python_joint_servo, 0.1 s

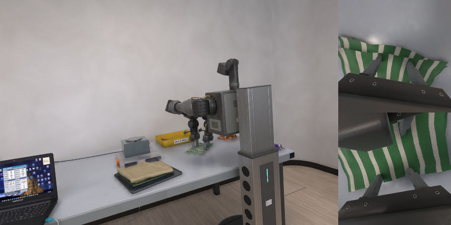R joints 87 -2 -112 107 -66 -21 162, 422 23 17, 19 12 -97, 57 -82 0, 70. L joints 91 8 -116 91 -64 0 28, 506 80 14, 0 -1 -100, 57 -82 1, 69. Torso joints 705. Base. Camera -990 898 545, 92 -37 -12, -38 -92 -11
right.servo_j([1.517, -0.035, -1.947, 1.863, -1.159, -0.374, 2.828])
right.gripper.move(0.070)
left.servo_j([1.585, 0.139, -2.026, 1.593, -1.112, 0.003, 0.489])
left.gripper.move(0.069)
torso.move(0.705)
base.move(0.000, 0.000, 0.000)

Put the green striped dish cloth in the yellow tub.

right.servo_j([1.506, -0.034, -1.952, 1.848, -1.148, -0.376, 2.802])
left.servo_j([1.574, 0.137, -2.032, 1.578, -1.105, 0.001, 0.477])
